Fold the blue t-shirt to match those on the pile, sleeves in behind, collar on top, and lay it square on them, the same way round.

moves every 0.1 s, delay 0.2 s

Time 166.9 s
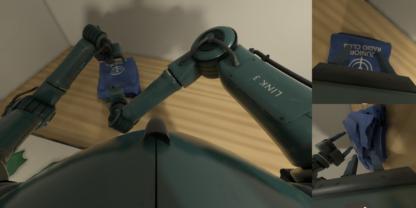C554 R456599341471534589506594467035e531537311 L446593387498582557599492514075e409574297 E500554

R498501508
R499501509
R499501510
R499502510
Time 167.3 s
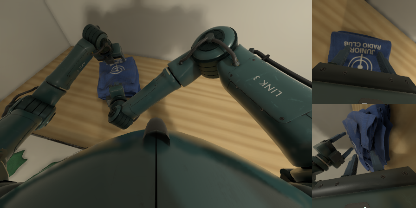C554 R455599345471534589506594467035e531537311 L446593387498582557599492514075e408574297 E500554

R498502510
R498502510
R498502510
hold
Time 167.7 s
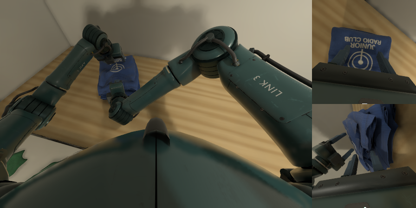C554 R455599349471534590506594467035e531537311 L446593387498582557599492514075e408574297 E500554

hold
hold
R500502501500500500465
hold
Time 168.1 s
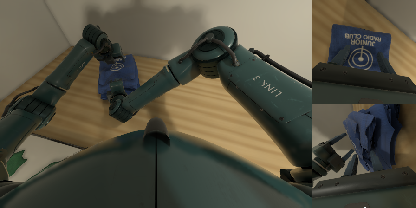C554 R454599350471534589506594467035e531537311 L446593387498582557599492514075e408574297 E500554

R499500501
hold
hold
hold
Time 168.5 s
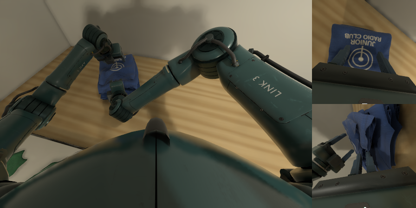C554 R454600351471534590506594467007e531537311 L446593387498582557599492514075e409574297 E500554

hold
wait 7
R499497499500500500510
R499494498500500500515
R498493498
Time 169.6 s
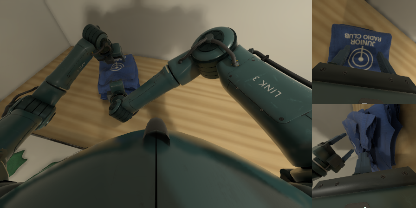C554 R454600351471534589506594467000e531537311 L446593387498582557599492514075e409574297 E500554

R498494499500500500513
R497496500
R496497501
R495499503
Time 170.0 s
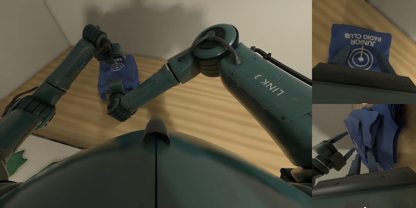C554 R453597350471534589506594467022e531535310 L446593387498582557599492514075e409574297 E500554

R495500505
R495501506
R495501506
R496501505
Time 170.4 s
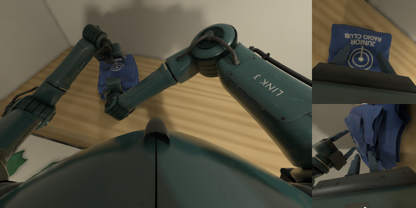C554 R452597352471534589507594467022e529536310 L446593387498582557599492514075e409574297 E500554

R498502505
R499503504
R499503503
R499502503
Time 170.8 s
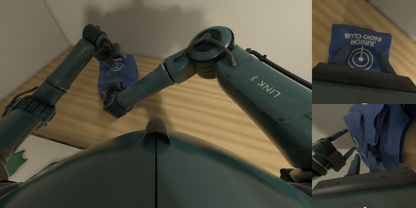C554 R450597353471534589506594467022e529537310 L446593387498582557599492514075e409574297 E500554

R499501504
R499501505
R499500505
R499500505
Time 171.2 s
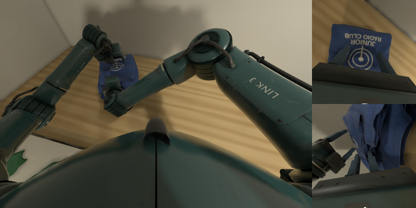C554 R450598355471534589506594467022e528537310 L446593387498582557599492514075e409574297 E500554

R499500504
R499501503
hold
R500500500
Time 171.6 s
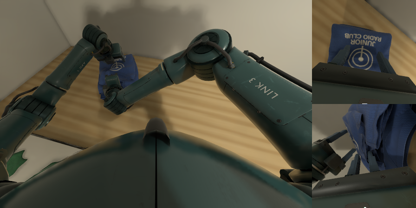C554 R449598357471534589506594467022e528538310 L446593387498582557599492514075e409574297 E500554

hold
R500500500500500500478 L500500501
R500500501 L499498506
R500501502 L498496511
L498496513
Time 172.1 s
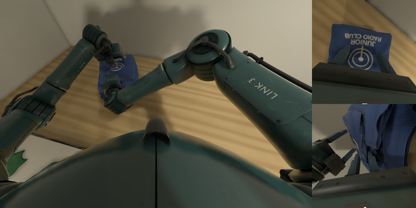C554 R449598357471534589506594467015e528538310 L446593387498582557599493514075e409574297 E500554

L498498512e507498506
L497501511
L498504511
L498506509
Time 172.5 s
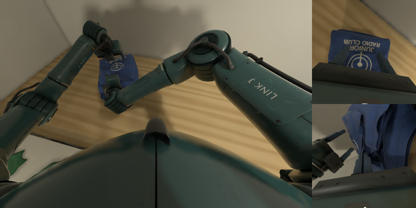C554 R449598358471534589506594467002e528538310 L446592392498582557599492514075e411572299 E500554

L499508506
L499509503
L500510501
L500510500
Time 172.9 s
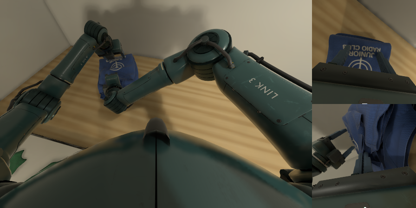C554 R449598358471534589506594467002e528538310 L445594395498582557599492514075e413571300 E500554

L500510500
L500507500
hold
L500501500
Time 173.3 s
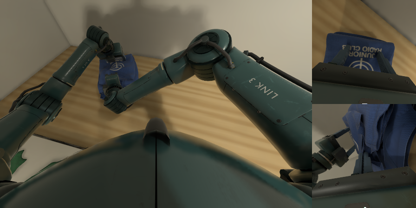C554 R449598358471534589506594467002e528538310 L445598396498582557599492514075e413573300 E500554

hold
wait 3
R500499498e497495499
R501498496e499495500
R501498494
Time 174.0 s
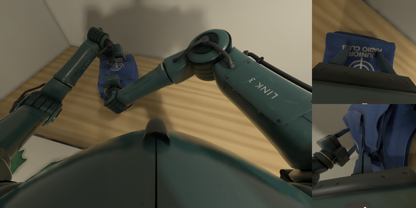C554 R449598358471534589506594467002e528538310 L445599396498582557599493514075e413573300 E500554

R502499495
R502498495
R502499495
R501500494 L500501498
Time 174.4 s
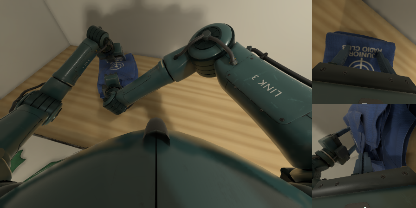C554 R450596355471534589506594467002e528535310 L445598396498582557599493514075e413573300 E500554

R501500495 L501501496
R501500495 L501500495
R501500495 L501500495
R501500494 L501501495
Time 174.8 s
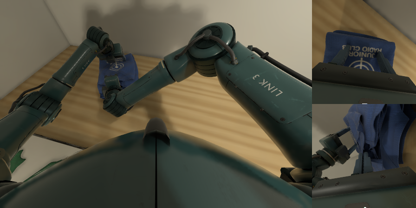C554 R450596353471534589507594467002e529535310 L445598395498582557599493514075e413573299 E500554

R501500494 L501501495
R501500495 L501501495
R501500495 L501500494
R501500495 L501500494
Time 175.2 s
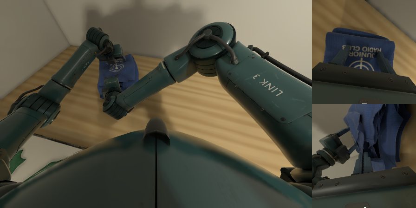C554 R451596351471534589506594467002e529535310 L445598393498582557599493514075e412574298 E500554

R501500495 L501500495
R502500495 L502501496
R502500495 L501501495
hold
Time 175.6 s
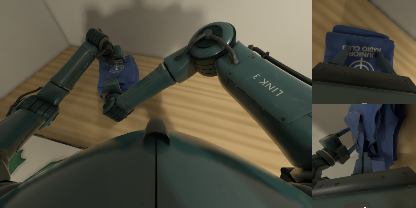C554 R451596349471534589506594467002e529535310 L446598390498582557599493514075e410575297 E500554

hold
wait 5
L500502500
L500503500
L500504500
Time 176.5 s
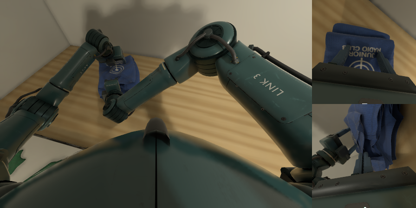C554 R452596348471534589506594467002e529534310 L446598389498582557599493514075e410575297 E500554

R500500499 L500504500
R500500498 L501504498
R500500496 L501504496
R501500495 L501504495
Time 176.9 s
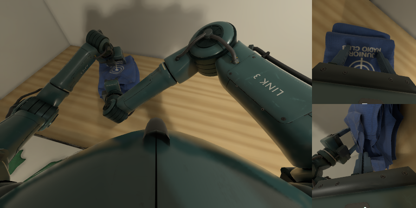C554 R452596348471534589506594467002e529534310 L446598389498582557599493514075e410576297 E500554

R501500495 L501503494
R502500495 L501503494
R501501495 L501503494
R501500496 L501503494
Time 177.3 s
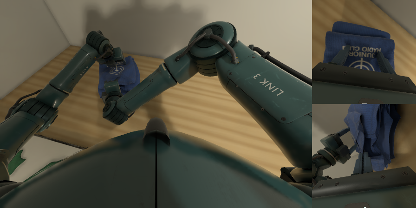C554 R452596346471534589507594467002e529534310 L446599388498582558599493514075e409576296 E500554

R501501495 L502503494
R501500495 L501503494
R501500495 L501503495
R501500497 L501503496
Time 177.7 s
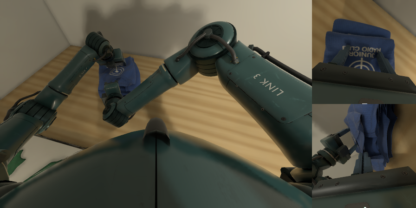C554 R452596344471534589507594467002e529534310 L447599386498582558599493514075e408577295 E500554

hold
hold
hold
L500495500
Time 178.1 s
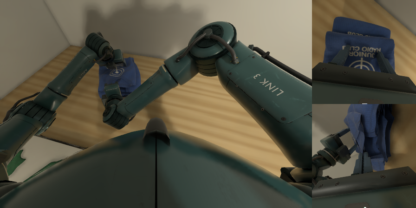C554 R453596343471534589507594467002e529534310 L447599385498582558599493514075e408577294 E500554

L500487500
L500482501
L500482501
L500485502
L500489503500500500505
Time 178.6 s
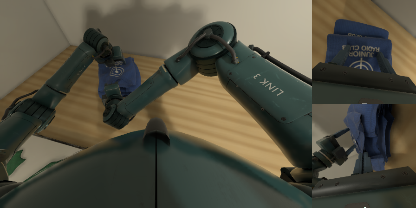C554 R453596343471534589507594467002e529534310 L447594385498582557599493514075e408575295 E500554

L499494505500499501500
L497496510500499502507
L496497516499499502500
L495498521499499502505
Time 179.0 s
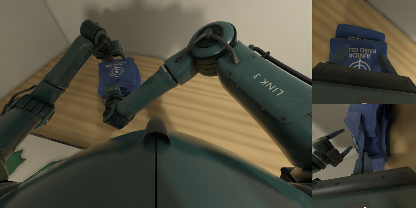C554 R453596343471534589507594467002e529534310 L447590386498582557599493514080e408573297 E500554

L494498524499499502500e511484512
L494499526500499502505e509480513
L494498525500498502500
L495500523
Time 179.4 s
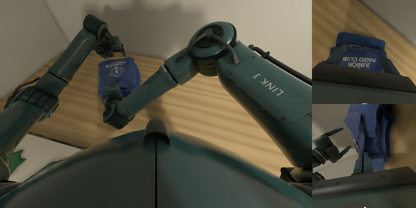C554 R453597343471534589507594467002e529535310 L445589394494583556599496516090e413569302 E500554

L496501521499499501500
L496503520e513485510
L496506519499500501500e512484509
L496509518e514486510
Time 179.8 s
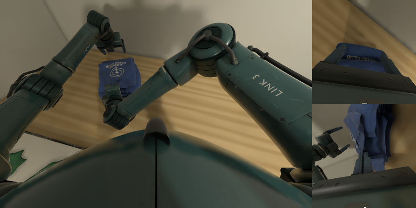C554 R453597343471534589507594467002e529535310 L442590405491584554598499518095e419561308 E500554

L497512517499499500500
L497512515499499500500
L498513512
L498513509500500501500
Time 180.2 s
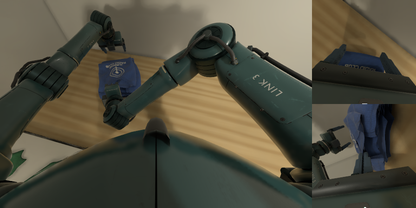C554 R453597343471534589507594467002e529535310 L441593411491584553598499518095e424556311 E500554

L499513506
L499512504
L500513503
L499513502
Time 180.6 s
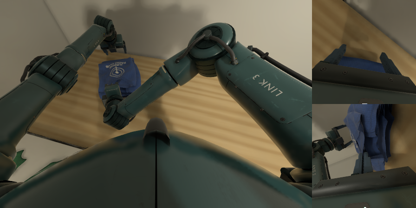C554 R453597343471534589507594467002e529535310 L440598415490584553598500519095e431553313 E500554

L500514501
L499514500
L500509500
hold
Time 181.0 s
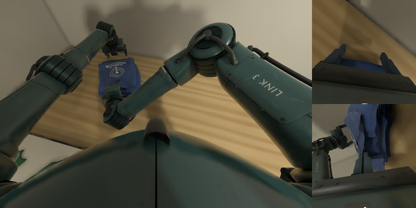C554 R453597343471534589507594467002e529535310 L440605416490584553598500519095e435554313 E500554

hold
hold
hold
hold
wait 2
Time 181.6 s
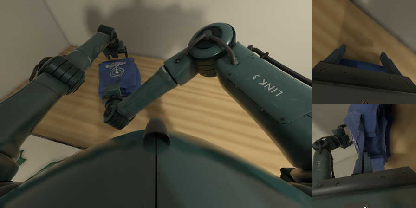C554 R453597343471534589507594467002e529535310 L440606416490584553598500519095e436554313 E500554

L500500498
L501500496
L501501494
L501501494
L501501494
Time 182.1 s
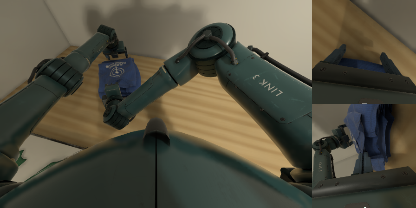C554 R453597343471534589507594467002e529535310 L440606415490584553598500519095e434555313 E500554

R500500499 L501500494
R500500497 L501500493
R500500496 L501500494
R501500495 L501500494
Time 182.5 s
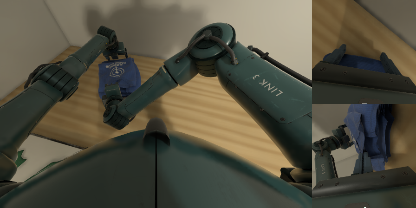C554 R453597343471534589507594467002e529535310 L441606413490584553598500519095e429559311 E500554

R501500495 L501501494
R501500494 L501500494499500500500
R501500493 L502500494
R502500492 L502500494
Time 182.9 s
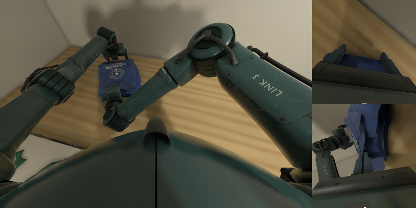C554 R453597341471534589507594467002e528535310 L441606410490584553598500519095e426561309 E500554

R502500492 L501501494
L500501496
R500500498
hold
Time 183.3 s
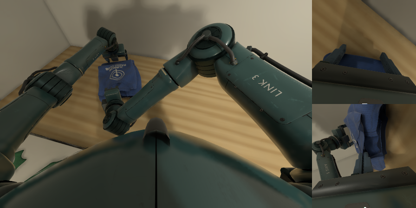C554 R454597338471534589507594467002e528535310 L442606408490585552598500519095e423563308 E500554

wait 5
R500500498 L500500498
R500500497 L501500497
R501500496 L501500496
R501500496 L501500496
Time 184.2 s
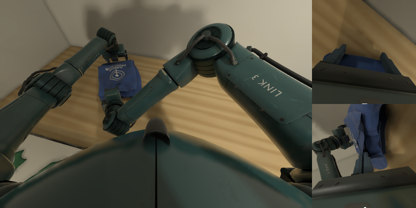C554 R454597338471534589507594467002e528535309 L442606407490585552598500519095e423563308 E500554

R501500496 L500500496
R500500496 L501500496
R500500497
hold
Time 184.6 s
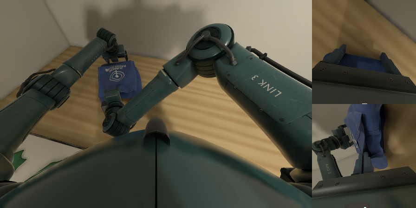C554 R454597336471534589507594467002e528535309 L442606406490585552598500519095e421564307 E500554

hold
hold
hold
hold
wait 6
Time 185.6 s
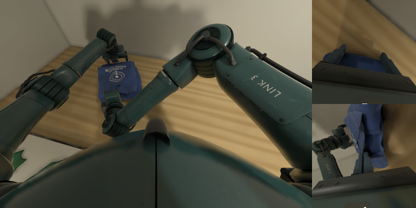C554 R454597335471534589507594467002e528535309 L442606405490585552598500519095e421564307 E500554

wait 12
L499498504
L499494507
L499490508
L498488506
L497483502501500500500
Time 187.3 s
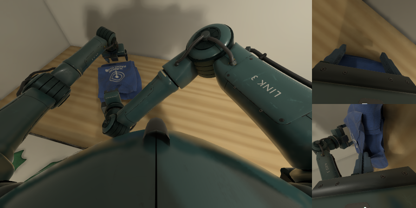C554 R454597335471534589507594467002e528535309 L442605407490585552598500519095e422563308 E500554

L497478498502500500500
L497473495503500501500
L497471493503500501500
L496473491503500501500
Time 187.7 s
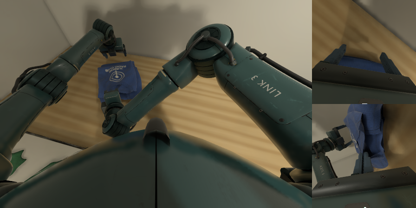C554 R454597335471534589507594467002e528535309 L441597408490584554598500519095e421560308 E500554

L495477489503501500497
L495485488503507501500
L495490487504513503500
L495493484504516504497
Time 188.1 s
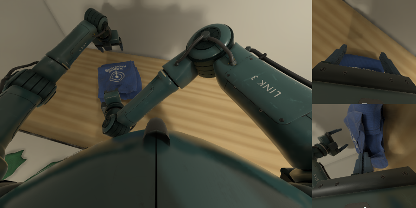C554 R454597335471534589507594467002e528535309 L439586403491581558599500515092e412560306 E500554

L495494481505517504494
L494494478505517504500
L493494475506517505500e470508475
L493495473506516505500
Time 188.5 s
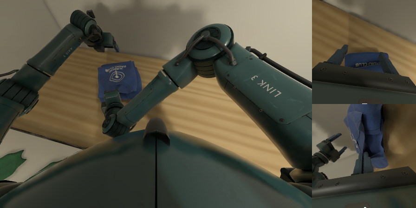C554 R454597335471534589507594467002e528535309 L437583395501576565599506492086e399562298 E500554

L492496472506516505495
L492496471506516505500
L492496471507516506497
L492497470508516506500
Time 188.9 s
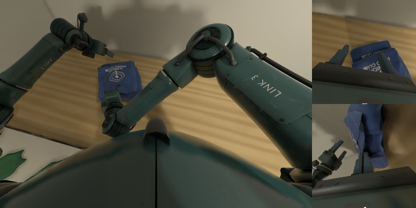C554 R454597335471534589507594467002e528535309 L434581385509571570595514473081e390564289 E500554

L492498470508516506497
L493499470508516507500
L494500471508516507500
L494500471509515507500
